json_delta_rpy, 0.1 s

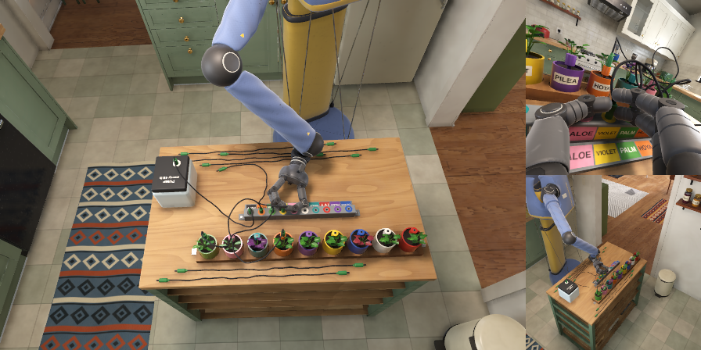R 772 -561 950, 77 -64 -3, -61 -74 29, 0, tips 0 -14 158, 15 7 160, -15 11 160. Base. Camera 1236 -768 2071, -48 15 -87, 37 93 -4

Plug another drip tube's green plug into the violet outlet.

{"arm": {"position": {"x": 0.1, "y": 0.3, "z": -0.4}}}
